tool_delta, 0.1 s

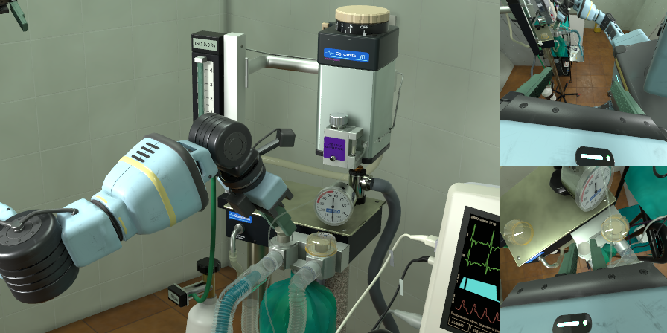R 53 561 1224, 46 81 37, 63 0 -78, 23. L -505 333 1634, 50 44 -75, -86 12 -50, 110. Camera 576, 0 35 94, 100 -1 0

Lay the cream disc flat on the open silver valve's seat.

R499500502500500500497 L500500500
